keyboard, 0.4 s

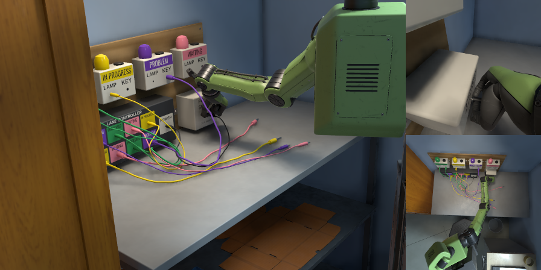R -17 583 1700, -39 89 24, 72 13 68, 1, tips 11 36 104, 18 58 108, 6 45 63, -10 43 56. Base. Camera 1455, -2 36 93, 100 6 0

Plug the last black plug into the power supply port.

> w1 z9 thumb 4 -3 1 index -1 8 0 middle 0 -2 6 ring 0 -1 5
